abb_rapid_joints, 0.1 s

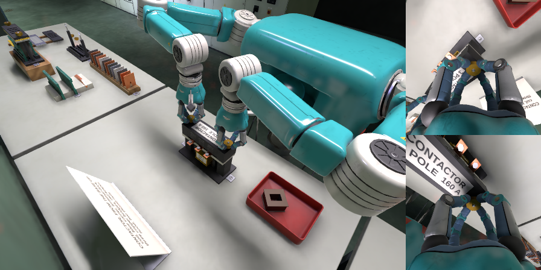R joints 91 53 -73 120 100 -88 166, 366 -143 146, -1 -1 -100, 17 -99 1, 20, tips 0 -16 122, 17 0 122, 0 18 122, -17 0 122. L joints 91 27 -67 107 -86 95 -163, 345 7 145, 0 0 -100, -15 99 0, 20, tips 0 17 122, 17 0 123, 0 -16 123, -16 0 123. Torso joints 456. Base. Camera 670 288 588, -45 -55 -70, -79 61 3
T_ROB_R: MoveAbsJ [91.2,53.2,-73.2,119.8,100.4,-87.9,165.7], vmax, fine, tool0;
T_ROB_R: g_MoveTo 20.2;
T_ROB_R: Set_thumb [0.0,-16.1,122.4];
T_ROB_R: Set_index [17.0,0.0,122.5];
T_ROB_R: Set_middle [0.0,17.5,122.3];
T_ROB_R: Set_ring [-16.5,0.0,122.1];
T_ROB_L: MoveAbsJ [91.4,26.6,-66.9,106.8,-85.7,95.1,-162.9], vmax, fine, tool0;
T_ROB_L: g_MoveTo 19.5;
T_ROB_L: Set_thumb [0.0,17.0,122.4];
T_ROB_L: Set_index [16.6,0.0,122.8];
T_ROB_L: Set_middle [0.0,-15.9,123.0];
T_ROB_L: Set_ring [-16.3,0.0,123.0];
Set_torso [455.8];
Set_base [0.0,0.0,0.0];

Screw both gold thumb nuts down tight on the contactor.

T_ROB_R: MoveAbsJ [91.3,53.2,-73.2,119.9,100.5,-87.9,165.6], vmax, fine, tool0;
T_ROB_R: g_MoveTo 4.9;
T_ROB_R: Set_thumb [0.0,-7.6,119.0];
T_ROB_R: Set_index [5.5,-2.0,117.0];
T_ROB_R: Set_middle [0.0,7.5,117.7];
T_ROB_R: Set_ring [-6.0,-2.0,117.1];
T_ROB_L: MoveAbsJ [91.5,26.5,-66.8,106.8,-85.7,95.2,-162.7], vmax, fine, tool0;
T_ROB_L: g_MoveTo 4.6;
T_ROB_L: Set_thumb [0.0,7.9,117.8];
T_ROB_L: Set_index [1.9,0.0,115.1];
T_ROB_L: Set_middle [0.0,-1.6,115.1];
T_ROB_L: Set_ring [-1.6,0.0,115.2];
